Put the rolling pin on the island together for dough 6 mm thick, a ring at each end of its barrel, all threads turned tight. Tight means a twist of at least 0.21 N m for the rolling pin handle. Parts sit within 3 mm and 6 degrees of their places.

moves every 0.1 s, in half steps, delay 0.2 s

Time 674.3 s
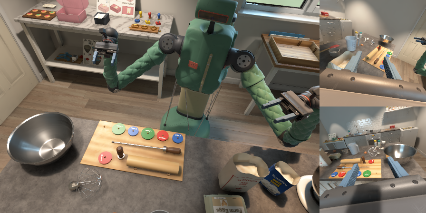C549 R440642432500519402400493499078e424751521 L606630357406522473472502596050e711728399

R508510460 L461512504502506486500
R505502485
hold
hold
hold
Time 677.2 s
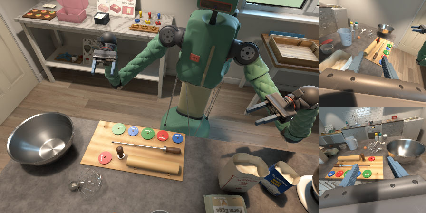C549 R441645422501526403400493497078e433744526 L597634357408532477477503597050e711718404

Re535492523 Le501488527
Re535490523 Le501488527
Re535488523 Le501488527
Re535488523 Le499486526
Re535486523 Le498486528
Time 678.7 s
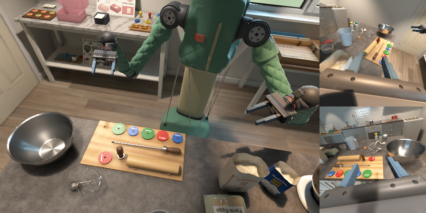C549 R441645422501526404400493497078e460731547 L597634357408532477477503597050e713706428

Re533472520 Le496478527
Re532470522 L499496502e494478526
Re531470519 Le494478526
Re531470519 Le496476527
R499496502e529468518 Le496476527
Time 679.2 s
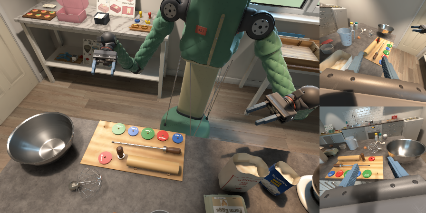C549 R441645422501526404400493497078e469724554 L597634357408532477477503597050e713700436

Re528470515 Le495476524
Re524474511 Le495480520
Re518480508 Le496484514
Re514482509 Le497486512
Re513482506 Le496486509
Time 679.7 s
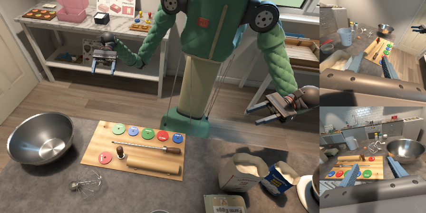C549 R441645422501526404400493497078e477717559 L597634357408532477477503597050e713695443

Re509486504 L500496504e497488507
Re508488502 Le497490505
R500496504
Re503492499 L499494502e496492500
Le496494498
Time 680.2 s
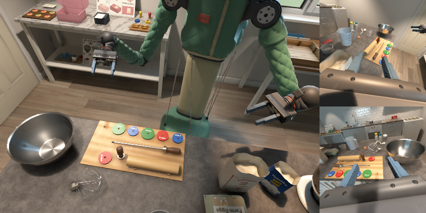C549 R441645422501526404400493497078e479713561 L597634357408532477477503597050e713692446

hold
hold
hold
hold
hold
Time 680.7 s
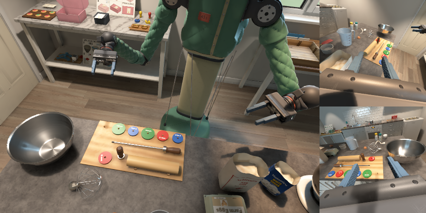C549 R441645422501526404400493497078e480713561 L597633357408532477477503597050e713691447

R503512479504498500500 L482516505501504494500
R506528454509498500500 L464538507500506487500
R507542428513496500500 L444558507501510478500
R509550414518496500500 L431572510503512475500
R512556408521496499500e475496417 L422576510502512472500e466494446
R514556409521496499500e478496415 L421574509502514472500e452496442
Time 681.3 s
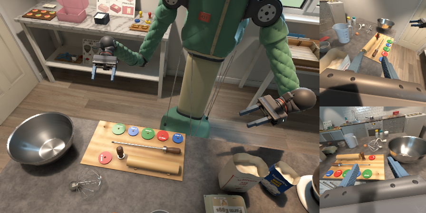C549 R443652410503533406400494494078e475712551 L588643358411542483483505598050e711689440

R514554409521496499500e479492413 L420568507503514470500e445494434
R513556407522496499500e480488411 L417564503503514470500e436492430
R513556407522496499500e482488407 L414562500503512470500e424494427
R512554408520496500500e484486411 L414558495502512472500e417494428
R514554409520496500500e488484408 L413554492502512472500e410494429
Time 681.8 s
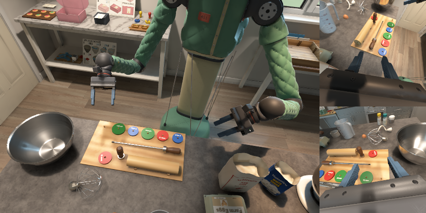C549 R446667385507551414401496490078e471710530 L567662359423564494496505600050e697688425

R514554409521496499500e491480405 L411552492500514471500e402490432
R513554411521496499500e494478404 L413552492500514471500e400488435
R513554411520496500500e498476406 L417554494502512472500e401486443
R511556424515498501500 L432556495502508477500e418492462
R510554436511500501500 L449558496501506485500e437500479
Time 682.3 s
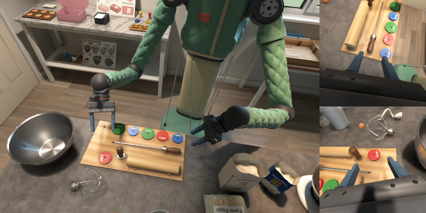C549 R449683360510566425401499486078e469706508 L544678356442581503509503600050e674686408

R510550456504500500500 L471556502500504491500e462508496
R509542471 L487548505
R505524489 L498524504
R502506496 L502508501
hold
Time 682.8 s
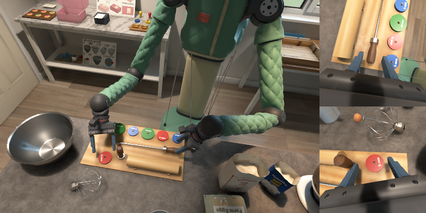C549 R451697346511570430401500485078e471705500 L534693355451587507514500599050e666687407

R499498502
R499500502 L499500502
R500510496 L497516501
R500522491502500501500 L495532502502500501500
R501524489 L495540502
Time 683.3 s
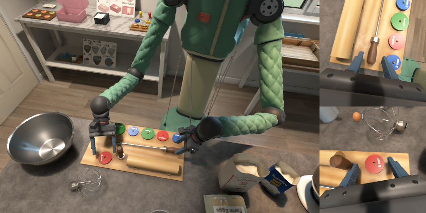C549 R451697346511570430401500485078e471705500 L533694355451587506514501599050e666687408

R501520489 L496536503
R503512493 L499524502
R503508495 L499514502
hold
hold
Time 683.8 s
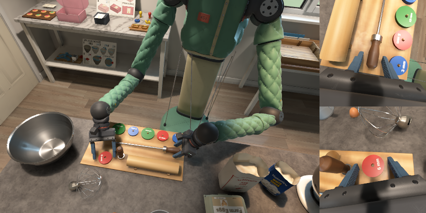C549 R451703343511571430401500485078e472704498 L532703355450587507514500599050e666689410

hold
R502496501500500500460 L501496503500500500460
R502496501500500500460 L501496503500500500460
R501496503500500500460 L501498503500500500460
R501496503500500500490 L502498501500500500460
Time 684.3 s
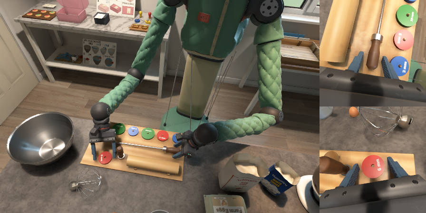C549 R451704343511571430401500485061e472704498 L532703355450587507514500599042e666689410

R501496503498500499490 L502498501500500500490
R502496501498500499490 L502498501498500499490
L501498503498498499490
hold
R501498503 L502498501500500500500
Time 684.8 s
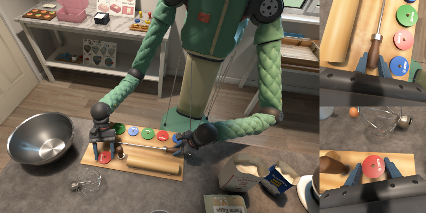C549 R451703343511571430401500485061e472704498 L532703355450587507513500599028e666689410

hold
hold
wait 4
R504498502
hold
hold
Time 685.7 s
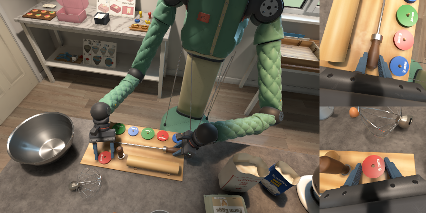C549 R451704343511571430401500485061e472704498 L532703355450586507513500599028e666689410

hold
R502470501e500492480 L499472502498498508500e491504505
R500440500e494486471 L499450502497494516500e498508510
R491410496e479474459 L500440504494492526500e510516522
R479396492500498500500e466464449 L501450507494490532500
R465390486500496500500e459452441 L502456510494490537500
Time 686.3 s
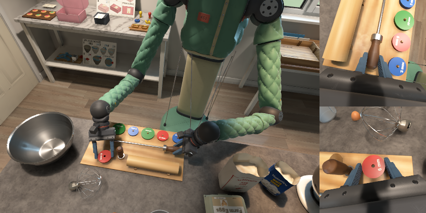C549 R451696342511571430401500485061e470702495 L532697355444583504511502599029e668691413

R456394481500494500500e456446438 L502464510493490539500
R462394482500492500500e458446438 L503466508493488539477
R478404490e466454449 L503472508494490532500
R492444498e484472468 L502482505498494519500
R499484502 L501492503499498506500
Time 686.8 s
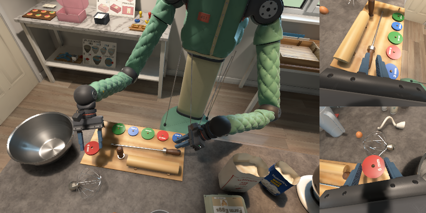C549 R442669338514571431402500480061e460691483 L532687357421561493499510600018e674700427

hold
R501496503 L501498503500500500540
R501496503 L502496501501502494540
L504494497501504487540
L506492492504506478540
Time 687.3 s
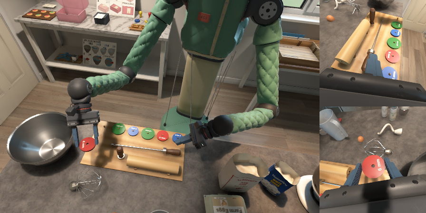C549 R441665338514571431402500480061e459690482 L532686357418557492497510599000e674700428

L508494493505508469522
L509492491507510466500
L510492489508510464500
L510498489506510463500
L506516492505508467500
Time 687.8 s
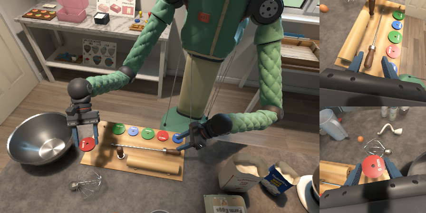C549 R441665338514571431402500480061e459690482 L534685354433575500506505600050e671690412

L502534496505506476500
L497544501e475504497
L496534503
hold
hold
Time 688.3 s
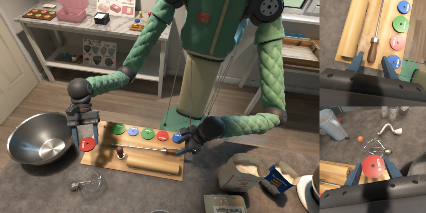C549 R441665338514571431402500480061e459690482 L534693353450587506511500599050e666687407

hold
L502502501
L497516501
L495532502
L494538504
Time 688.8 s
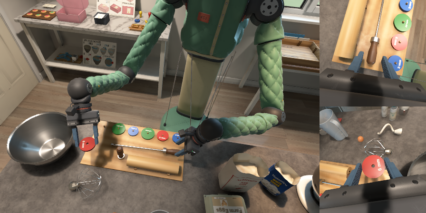C549 R441665338514571431402500480061e459690482 L533694353450587506511500599050e666687407

L496536503
L499524502
L499512502
hold
L502500501
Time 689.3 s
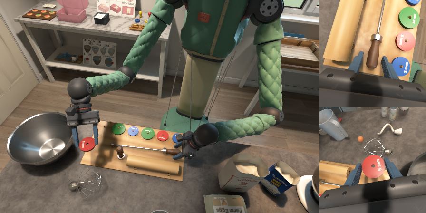C549 R441665338514571431402500480061e459690482 L532703353450587506511500599050e666689410

L502498501500500500460
L502498501500500500460
L501496503500500500460
L502496501500500500463
hold
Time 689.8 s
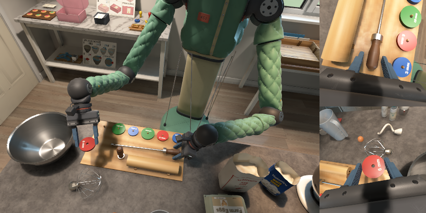C549 R441665338514571431402500480061e459690482 L532704353450587506511500599028e666689410

hold
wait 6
L503496504
hold
hold
hold
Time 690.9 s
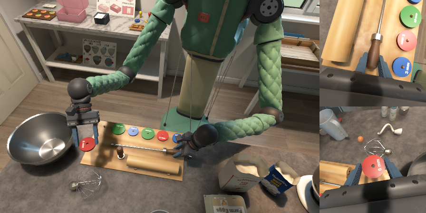C549 R441665338514571431402500480061e459690482 L532704353451587506511500599028e666689410

R508478515500498500500 L501470503498498508500
R517456530 L499446502497496516500e500506509
R524432547500496500500 L500438504494494526500e509516524
R531418556500494500500 L502448510493492534500
R532412559500494500500e486488493 L504458511493490539500
R533412557500494500500e488486488 L504462511493488539500
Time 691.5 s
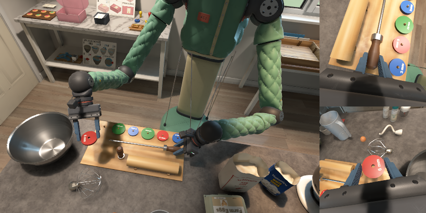C549 R445656345516571431402500478061e457689484 L532694353439580502508504600028e670692415

R535414556500494500500e487484485 L503466508494488537500
R537414553500494500500e486480482 L503466508494490537500
R547414551501492498500e468468489 L504464511493490539500
R555414548501492498500e453458491 L506464511491488538500
R561420544500492500500e444452496 L506464511491488538500
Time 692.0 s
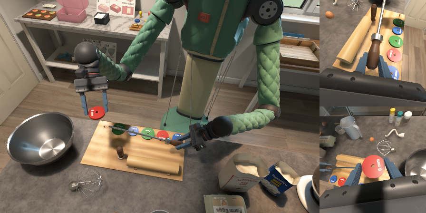C549 R454634359519570431404500473061e452685483 L532685356417555491496510599028e675701431

R568420539500492500500e444444492 L506464511493490539500
R573424532500494500500e440434492 L507462510493490539500
R579426528500494500500e455440479 L507464510494490537500
R583430526501492498500e457436473 L508464511494488537500
R586432523501492498500e468438465 L510462511493488539500
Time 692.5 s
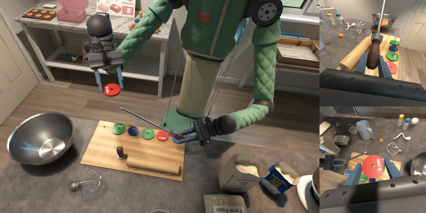C549 R470614369522571433405499468061e437671482 L534676358405523479482513597028e676709448

R590432520500494500500e466430464 L510462511491490538500
R593434517500494500500e480436453 L510462511491490538500
R593438515500494500500e479428455 L513462510494490537500
R593442513501492498500e496440447 L512464512494488537500
R593440513498492499500e499434445 L512462512493488539500
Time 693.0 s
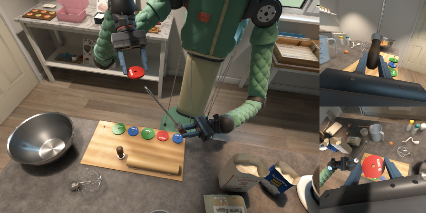C549 R493598374526571434407500463061e430653472 L536667360405489470468511594028e672715463

R593442513e502432444 L512464512493490539500
R593440513500494500500e509432438 L512462512492490536500
R595440514e508420440 L512462512492490536500
R595442514500494500500e515428441 L514470509495490531500
R591442514498494499500e529440438 L512476508496492522500
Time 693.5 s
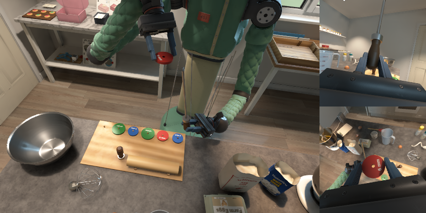C549 R517584377530571436409500458061e430634457 L539658363417458463457504590028e647722486

R577454510500494500500e523448451 L507488503499496513500
R557466505500496500500e502444477
R531480504e491464496
L501496503
hold
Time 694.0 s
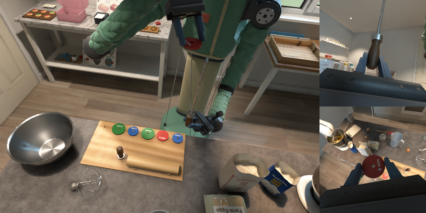C549 R535573379532571437411499455061e433618447 L540655364426446460453500588028e634723494

R501496503
R505496498
R515496483
R524498463502500501500
R531498448
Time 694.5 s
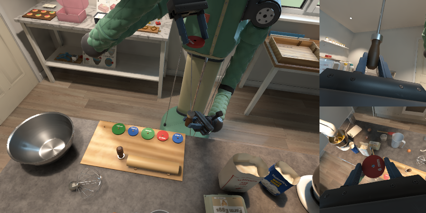C549 R535572378532570437411500454061e434618446 L540655364426446460453500588028e634723494

R533496443502500501500
R527496453
R520496467500500500500
R513502482
R508504493
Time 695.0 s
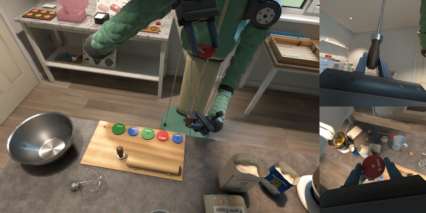C549 R542572365532572438411500454061e441616439 L540655364426446460453500588028e634723494

R504508497
R502508501
R504510502
R504508502
R504504502
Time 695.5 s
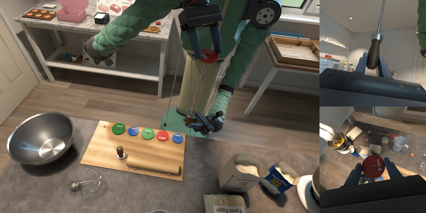C549 R543575363532572438411500454061e441617439 L540655364426446460453500588028e634723494

R503500504
hold
hold
R503518504
R504542502
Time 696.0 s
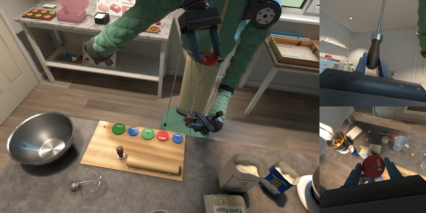C549 R543576363532572438411500454061e441618439 L540655364426446460453500588028e634723494

R504570502
R502590501
R503602504e494580541
R503604504
R503610504
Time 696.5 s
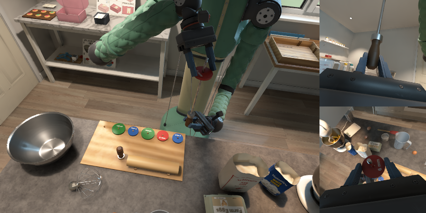C549 R543595363532572438411501454061e439631446 L540655364426446460453500588028e634723494

R504606502
R505606503
R504606502
R503598504
R503582504
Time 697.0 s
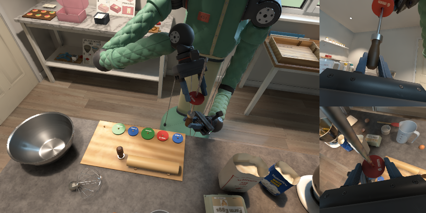C549 R543624363532572438411500454061e437649458 L540655364426446460453500588028e634723494

R504560502
R504540502500500500521
R504518502
hold
hold
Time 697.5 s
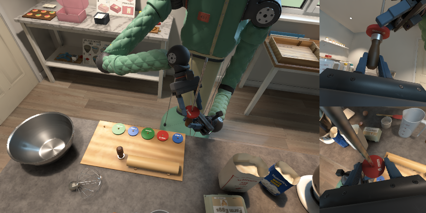C549 R543639364532572438411501454065e437657465 L540655364426446460453500588028e634723494

hold
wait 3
R492496523
R479496545500500500490
R458504557501492503500
R444518553503484504500
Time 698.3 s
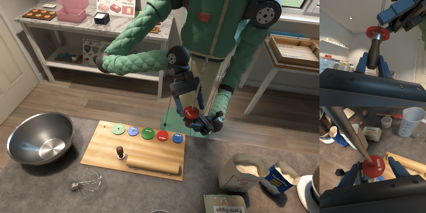C549 R542639366532572438411501454082e435657469 L540655364426446460453500588028e634723494

R441536519504474506500
R443552484506468507500
R449560463507464508500
R455560459507464508500
R457556455505462509500
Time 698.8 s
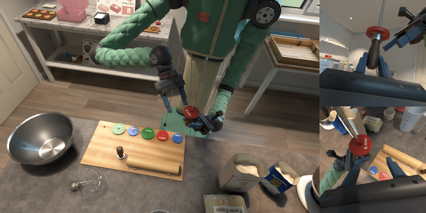C549 R527648371540575448422498437072e423653482 L540655364426446460453500588028e634723494

R460552453505462509500
R464548450505464509500
R467550443505464509500
R472548438505464509500
R473546434505464509500
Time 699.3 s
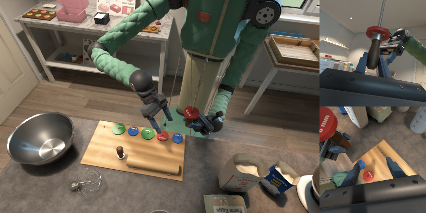C549 R516663358549581467447497415072e424650478 L540655364426446460453500588028e634723494

R476546434505464509500
R476548434505464509500
R484554444505470509500
R492560456504476506500
R500558476
